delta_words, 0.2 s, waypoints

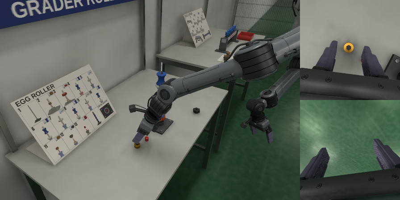R 624 810 881, 40 91 -7, -38 24 89, 94. L -50 641 697, -44 89 13, 27 -1 96, 52. Base. Camera 1450, 0 55 84, 100 0 0

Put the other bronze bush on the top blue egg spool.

R right 0 L left 4 down 9 away 1
